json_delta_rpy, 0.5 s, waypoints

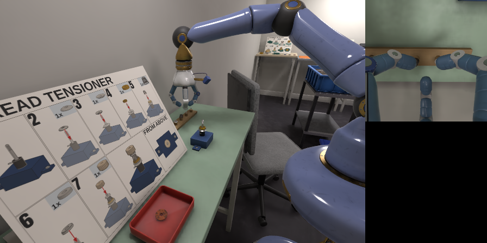R 538 -246 85, -1 1 -100, 74 67 0, 31, tips 0 -24 132, 20 12 132, -20 11 133. Base. Camera 438 436 357, 14 -89 -44, -99 -15 -1

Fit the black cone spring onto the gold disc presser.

{"arm": {"position": {"x": 20.1, "y": -29.4, "z": -54.2}, "rotation": {"roll": -0.8, "pitch": -0.7, "yaw": -0.4}, "thumb": {"thumb_x": 0.0, "thumb_y": 0.1, "thumb_z": -0.1}, "index": {"index_x": 0.1, "index_y": 0.0, "index_z": -0.1}, "middle": {"middle_x": 0.0, "middle_y": 0.1, "middle_z": -0.1}}, "base": {"forward": 0.1, "left": -0.2, "turn_left": 0.0}}
